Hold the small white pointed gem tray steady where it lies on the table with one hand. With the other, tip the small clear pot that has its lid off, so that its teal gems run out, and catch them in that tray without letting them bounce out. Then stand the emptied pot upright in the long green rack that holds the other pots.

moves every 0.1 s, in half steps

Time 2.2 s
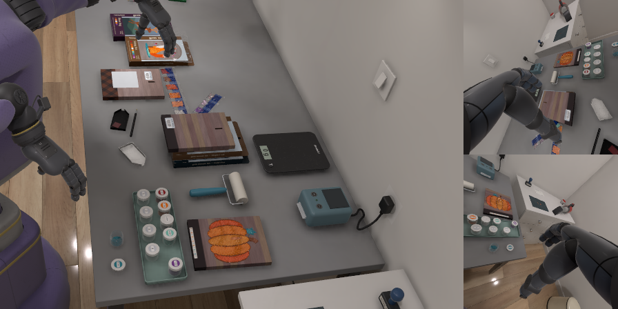C544 R441722441500600501586501448083t517489604i526592607m507592607e387674383 L477704555500600501414500551082t517511604i526408607m507408607e420706613

R498498498 L496496499
R496498501
R495504507504500501500
R492512517511500505500 L498498500
R490520530518500510500e507512505
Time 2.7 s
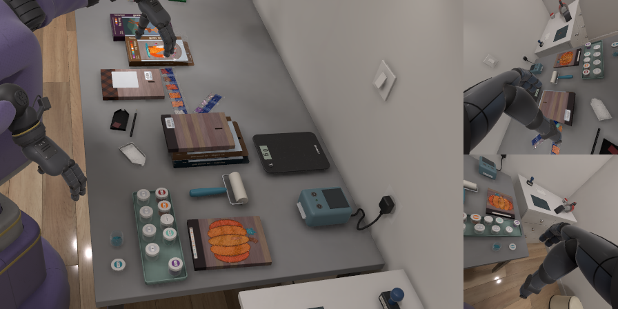C544 R441724443498600505586504448083t517489604i526592607m507592607e388675383 L477704555500600501414500551082t517511604i526408607m507408607e420706613

R486526542524500515500e507508505
R481532553533502518500e509516509
R477534566540506523500e511524509
R472534577546508526500e514530514
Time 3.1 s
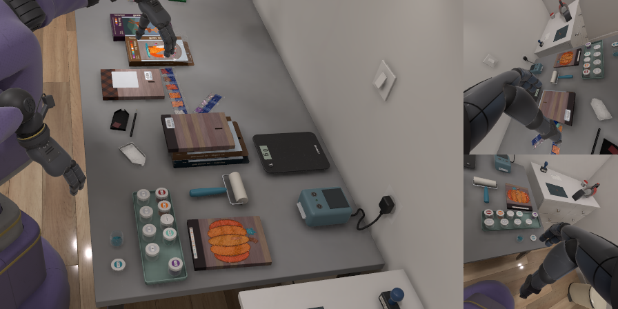C544 R437731455485595528582528451083t517489604i526592607m507592607e390678386 L477704555500600501414500551082t517511604i526408607m507408607e420706613

R468530587551512529500e514532514
R463524596555516535500e514536516
R464514604560520540500e515540518
R469502607565526543500e513542520
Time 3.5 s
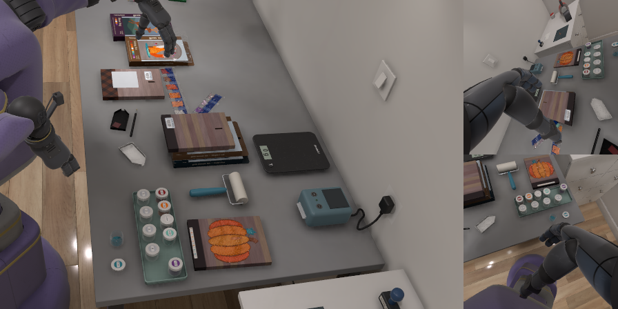C544 R430736477469569566564566461083t517489604i526592607m507592607e393686389 L477704555500600501414500551082t517511604i526408607m507408607e420706613

R475490607566532549500e513544522
R483478605566536553500e511548523
R494468600567542557500e510550525
R509460592566548563500e508548527
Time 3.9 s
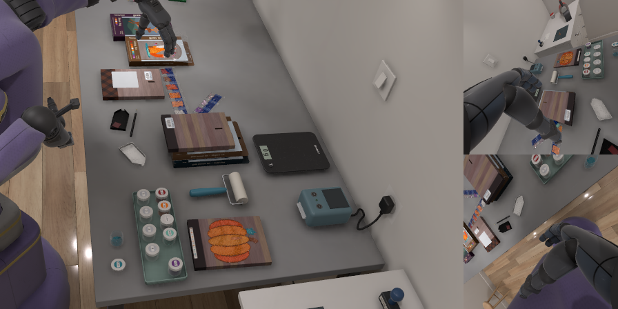C544 R427730501475515596524597491083t517489604i526592607m507592607e396695395 L478704555500600501414500551082t517511604i526408607m507408607e420706613

R525458579564552568500e508550529
R541462565560554570500e506552531
R554472551557554573500e503552534
R562482538551556576500e501550534
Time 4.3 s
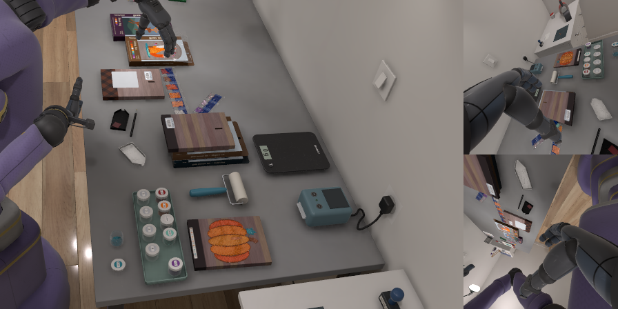C544 R437722516520468593477590536083t517489604i526592607m507592607e397706402 L478704555500600501414500551082t517511604i526408607m507408607e420706613

R568498525547556576500e499548535
R570514512543556575500e499544535
R567530503539554573500
R558544498534552572500
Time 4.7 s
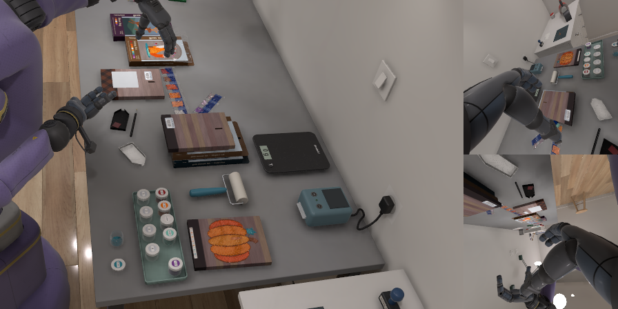C544 R453724518568467566459557571083t517489604i526592607m507592607e397716409 L478704555500600501414500551082t517511604i526408607m507408607e420706613

R548554493530550568500
R537562489525546565500e494532531
R527566488521542560500e492532529
R517566490516538554500e494524527
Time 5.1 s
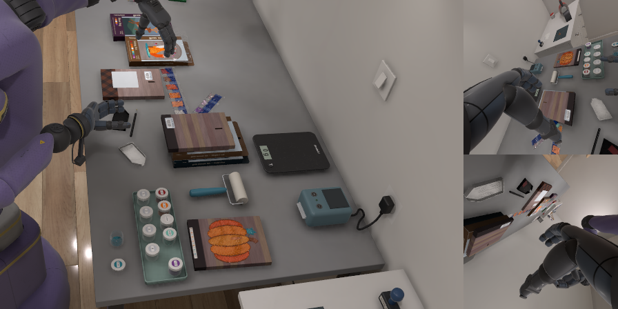C544 R464740515596504527472517595083t517489604i526592607m507592607e396723416 L477704555500600501414500551082t517511604i526408607m507408607e420706613

R507562491513532549500e495520525
R499554492510528541500e495516521
R495544493507524533500
R493536493506518527500
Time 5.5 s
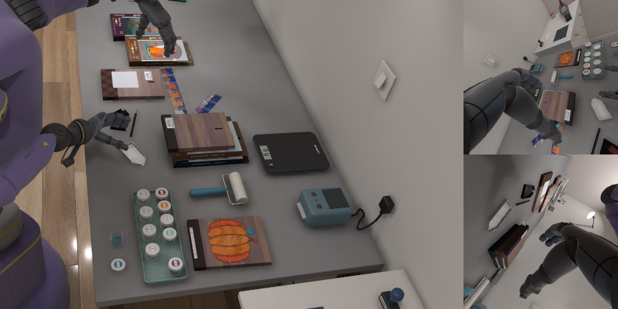C544 R465754513594533507491503600083t517489604i526592607m507592607e394727420 L478704555500600501414500551082t517511604i526408607m507408607e420706613

R493524495505512520500
R496512499502508512500
R496504501
hold
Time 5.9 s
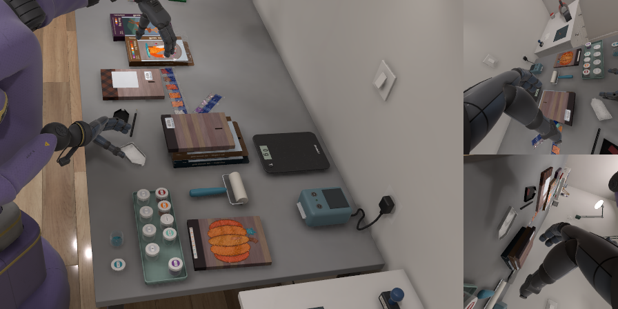C544 R464759512590543502498500600083t517489604i526592607m507592607e394727422 L478704555500600501414500551082t517511604i526408607m507408607e420706613

hold
R498496498
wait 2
R498496498
R496494499
hold
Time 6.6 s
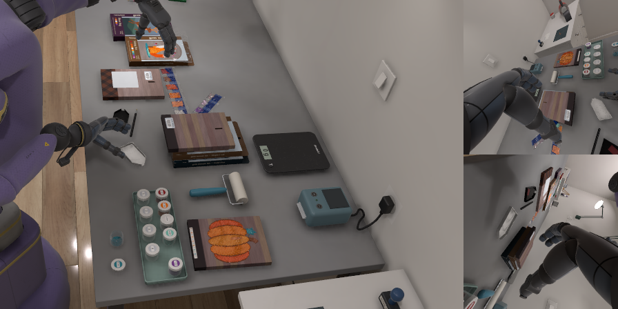C544 R464758512590543502498500600083t517489604i526592607m507592607e394727422 L478704555500600501414500551082t517511604i526408607m507408607e420706613

hold
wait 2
L498498498500502500500
L497502496500506500500
L497506494500508500500
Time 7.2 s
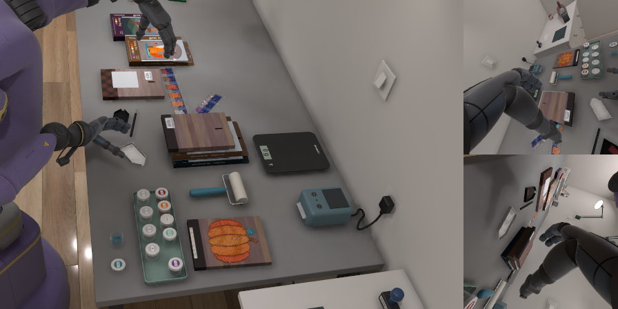C544 R464758512590543502498500600083t517489604i526592607m507592607e394727421 L478705555500600501416499554082t517511604i526408607m507408607e420706613

L499508492500510500500e505510495
L499512490500514500500e507514493
L500514488500518500500e507516493
L500516484500520498500e505518493
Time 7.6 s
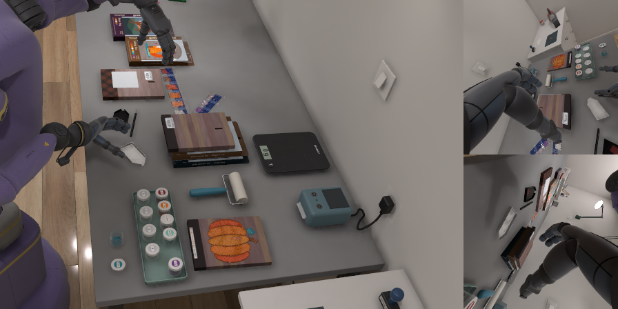C544 R464758512590543502498500600083t517489604i526592607m507592607e394727421 L478708553500600501422499563082t517511604i526408607m507408607e421708612

L501518482498522498500e507518491
L501522478498526498500e510520488
L500524474498530498500e510524488
R498496498 L500526470497532496500e512522486
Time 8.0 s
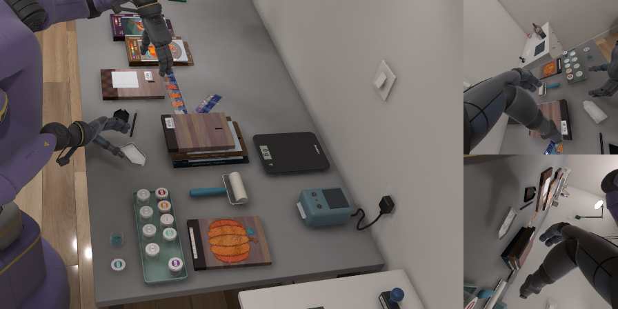C544 R464758512590543502498500600083t517489604i526592607m507592607e394727422 L479714547501600499437501578082t517511604i526408607m507408607e423713610

L501526465497534494500e516520484
L501526462495534493500e516524482
L500526458495536493500e517526479
L499526452493540491500e521526477
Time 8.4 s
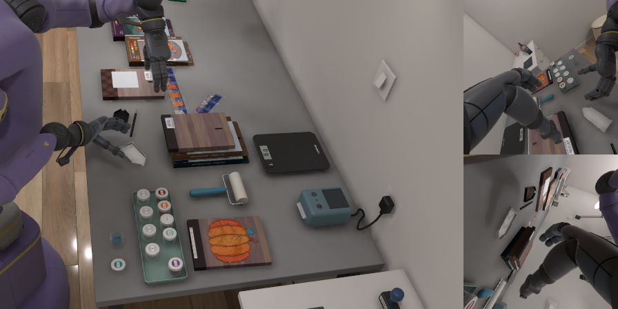C544 R464758512590543502498500600083t517489604i526592607m507592607e394727421 L480721539505600496461506592082t517511604i526408607m507408607e426718606

L499526448492542489500e523524475
L498526442492542487500e524524472
L495524438490542485500e526522470
L493522434490544483500e526522468
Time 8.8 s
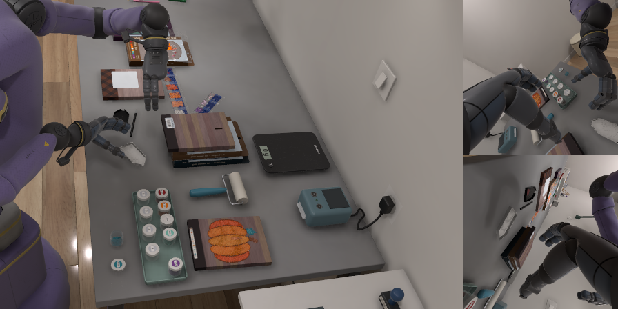C544 R464758512590543502498500600083t517489604i526592607m507592607e394727421 L480727526512598487493514599082t517511604i526408607m507408607e431723600

L492518432489544481500e529520466
L490516431489544481500
L488516429489542479500
L486512427487542480500e531512463
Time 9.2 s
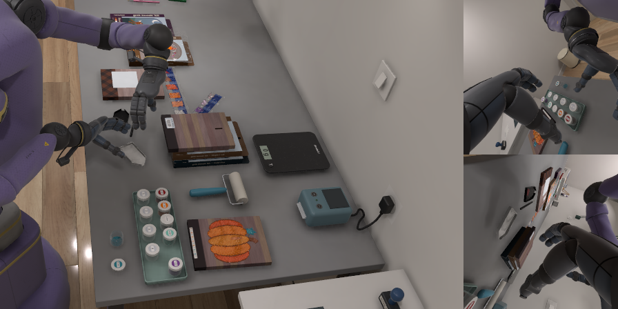C544 R464758512590543502498500600083t517489604i526592607m507592607e394727421 L479731510519595474528520594082t517511604i526408607m507408607e438727593

L484510428487542480500e531508463
L482508430489540477500e531506463
L480508432489540477500e529504462
L479506434489538477500e529500464
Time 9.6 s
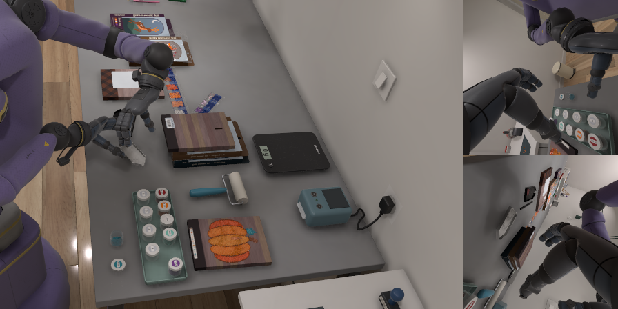C544 R464758512590543502498500600083t517489604i526592607m507592607e394727421 L476734494524588460559520578082t517511604i526408607m507408607e444728585

L477506437489536477500e527498466
L477506441489534479500e527498466
L478504447489532479500e526496468
L477502451489530481500e524494470
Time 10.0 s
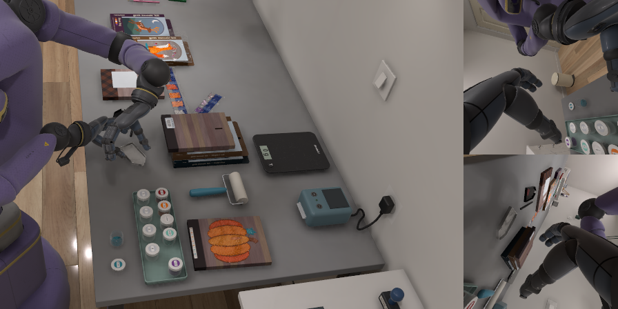C544 R464758512590543502498500600083t517489604i526592607m507592607e394727421 L472735481525581447579514559082t517511604i526408607m507408607e450727577

L477502455491526481500e522492471
L480502460494524483500e518492473
L481504466494522485500e517492475
L482502470494518487500e515492480
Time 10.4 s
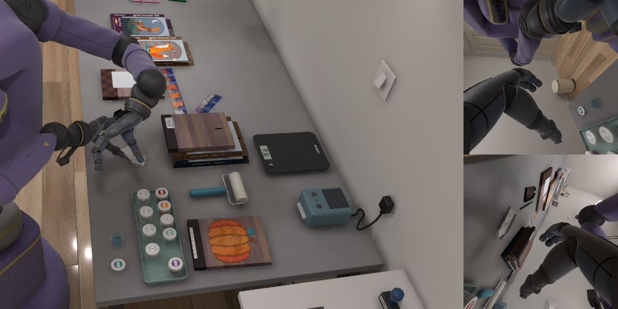C544 R464758512590543502498500600083t517489604i526592607m507592607e394727422 L468737473524575438590507543082t517511604i526408607m507408607e455725572

L484502474494516489500e514492482
L487502480497514490500e512492484
L488500484497512490500e508494487
L490500487497508492500e507496489
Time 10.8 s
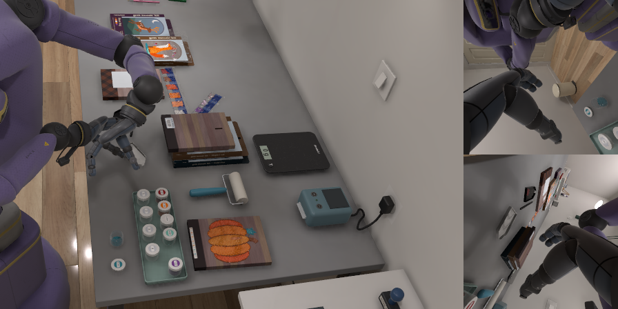C544 R464758512590543502498500600083t517489604i526592607m507592607e394727422 L466737469523572434594502535082t517511604i526408607m507408607e457724569

L493500493497504496500
L495498497500502498500
hold
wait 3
L496496499
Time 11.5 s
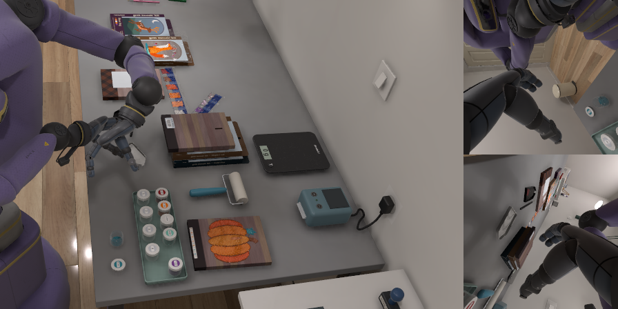C544 R464758512590543502498500600083t517489604i526592607m507592607e394727422 L466737468523571433594500533082t517511604i526408607m507408607e458723568

L494494499
hold
hold
hold
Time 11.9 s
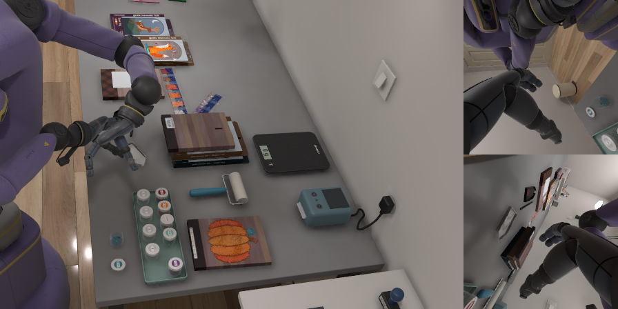C544 R464758512590543502498500600083t517489604i526592607m507592607e394727422 L466737468523571433594500533082t517511604i526408607m507408607e458723568

R496504501 L496512501t500491501i500509500m500509500
R496514501e487522506 L496530503t500489501i500512500m500512500
R496526501502500498500e477536509 L495552505t500488501i500512500m500512500
R496532499e473542512 L495568507t500495500i500505500m500505500
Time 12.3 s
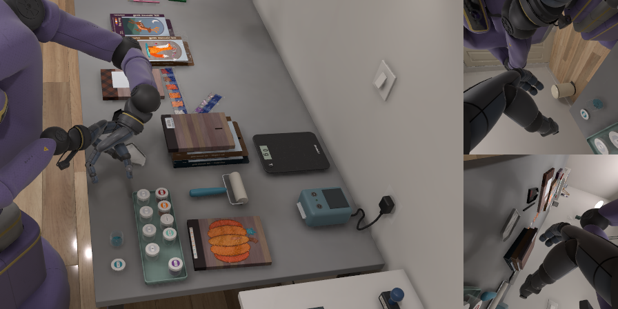C544 R464763512591542502498500600083t517489604i526592607m507592607e391732423 L465746468523571433595500533064t517500606i526420607m507420607e456726569

R496536499e472540514 L496578503t500495500i500505500m500505500
R498536498e478530513 L498576498t500495500i500503500m500502500
R500528498 L499558494t500483500i500511499m500506500
R500516500 L501536492t500494500i500504500m500502500
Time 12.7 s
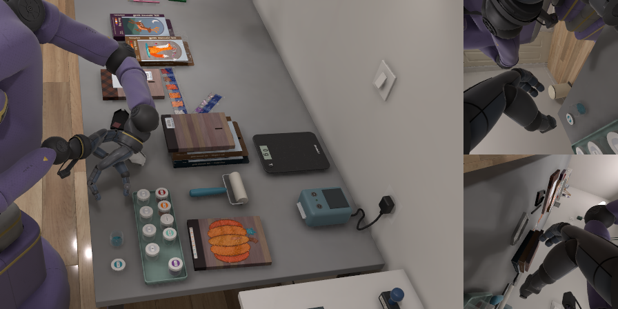C544 R464770512591542502498500600083t517489604i526592607m507592607e387738425 L465761468523571433595500532049t517490606i526425607m507425607e452731570

R498506500 L499516494t500502500i500501500
R498500500 Li500498500
hold
hold
hold
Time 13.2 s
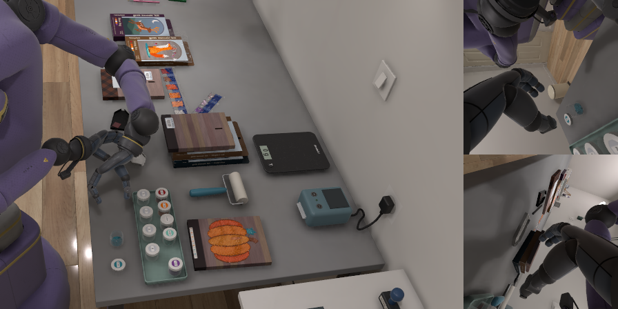C544 R464771512591542502497500600083t517489604i526592607m507592607e386739426 L465762468523571433595500532055t517495606i526424607m507424607e451732569

R499514496 L501510492t500495500i500505500m500505500
R503532493500502500500 L501526482
R507542493 L504538473i500505500m500505500
R509542495500502500500 L506546471i500502500m500501500
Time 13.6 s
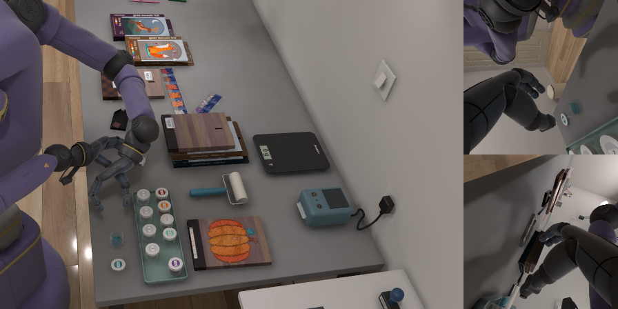C544 R465777511591542502498500600083t517489604i526592607m507592607e384741428 L466768464523571433595500532046t517491606i526429607m507429607e451735565

R510536497 L506548469t500494500i500504500m500502500
R508526499 L506546469t500499500i500502500m500501500
R506518499 L506538473t500496500i500505500m500503500
R504512499 L505530479t500502500i500499500m500499500
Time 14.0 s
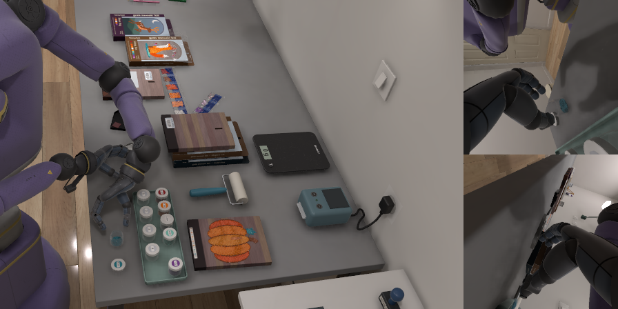C544 R467784511591542501499500600083t517489604i526592607m507592607e382743433 L468778458522571433595500532041t517488606i526431607m507431607e449740557

R500506500 L504524483i500499500m500499500
L502518488t500496500i500505500m500505500
L501512490i500505500m500505500
L499508492i500505500m500505500
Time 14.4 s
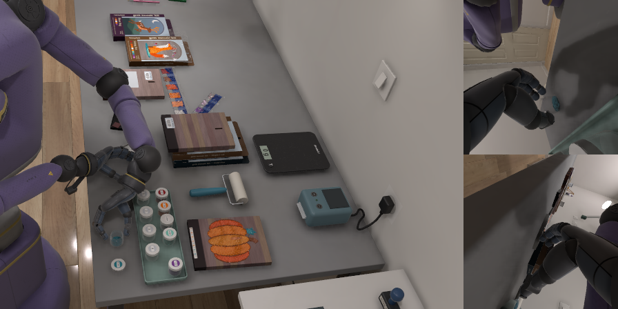C544 R468784511591542501499499600083t517489604i526592607m507592607e382744433 L469783455522571433595500532035t517486606i526435607m507435607e449741553

L499504496t500496500i500505500m500505500
Lt500496500i500505500m500505500
Lt500496500i500505500m500505500
Lt500500499i500501500m500506500
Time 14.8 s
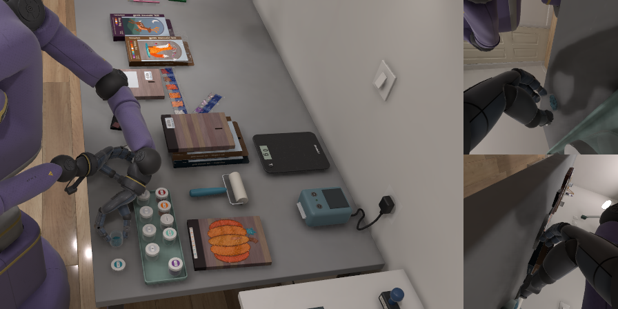C544 R468784511591542501499499600083t517489604i526592607m507592607e382744433 L470784455523571433595500532027t517482606i526439607m507439607e449742552

Lm500506500
Lt500497499i500502499m500501499
Lt500492499i500503499m500502499
Lt501489499i500504498m500503499
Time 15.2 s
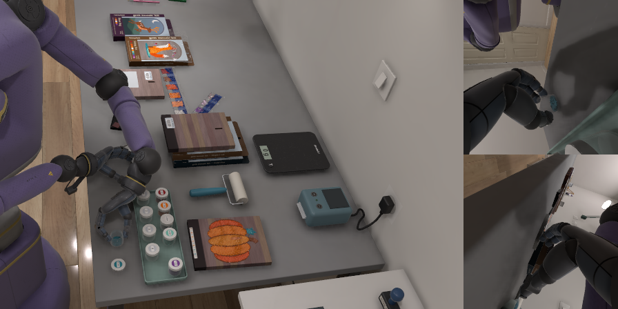C544 R468784511591542501499499600083t517489604i526592607m507592607e382744433 L470784455523571433595500532027t517483605i526441607m507441607e449742552

hold
Lt501492499i500505498
Ri500501500
hold
hold
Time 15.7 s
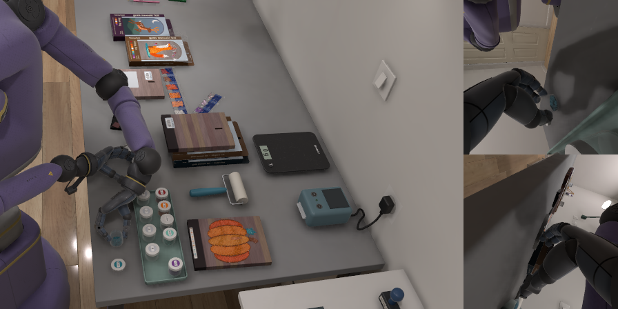C544 R468784511591542501499499600083t517489604i526592607m507592607e382744433 L470784455523571433595500532025t516482606i526440607m507440607e449742552

L498484502504504497500
L497468507507508495500
L499456518513514492500e529466504
L499452533519520489500
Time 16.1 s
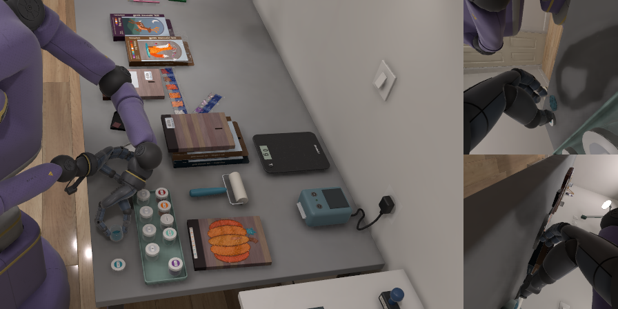C544 R468784511591542501499499600083t517489604i526592607m507592607e382744434 L469780456521573435596497528025t516482606i526440607m507440607e452738553

L499448547522524487500
L498452559524526484500
L499454567526524484500
L498458571526524484500
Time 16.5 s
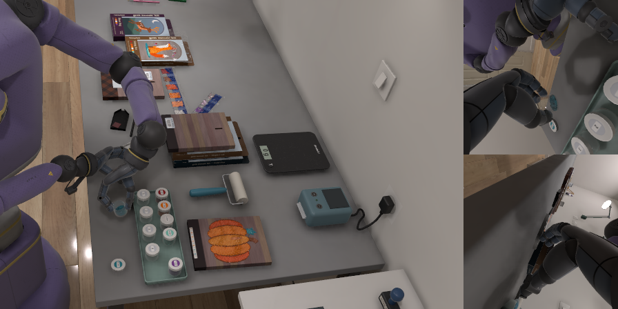C544 R468784511591542501499499600083t517489604i526592607m507592607e382744434 L470768469519582446598482507025t516482606i526440607m507440607e458728558

L497462577524524484500
L497466581524524484500
L499470581524524482500
L500474583524524481500
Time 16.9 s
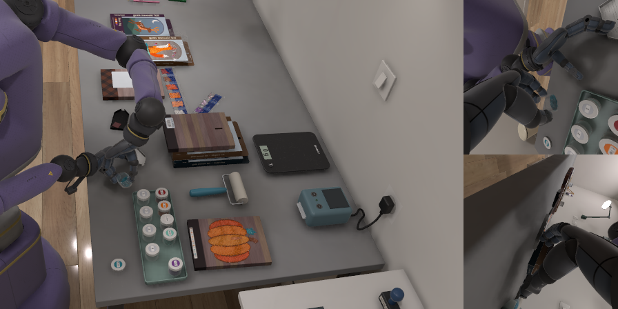C544 R468784511591542501499499600083t517489604i526592607m507592607e382744434 L470762485520588457595472488025t516482606i526440607m507440607e460720566

L498476583524524481500
L496480583524522481500
L497484581523522479500
L497488575523522479500
